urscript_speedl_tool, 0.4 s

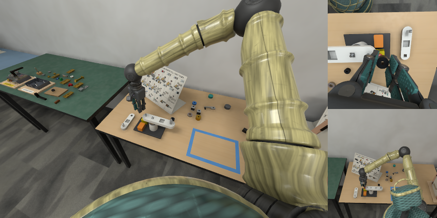R -149 523 537, -1 100 1, -78 -2 62, 27. Base. Head -16 45. Camera 697, 0 71 71, 100 0 0

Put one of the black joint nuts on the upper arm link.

speedl(in_tool([-0.026, -0.132, -0.021, 0.01, 0.00, -1.12]), a=5)
rq_move(216)
set_base([0.000, 0.000, 0.000])
set_head([0.00, 0.00])
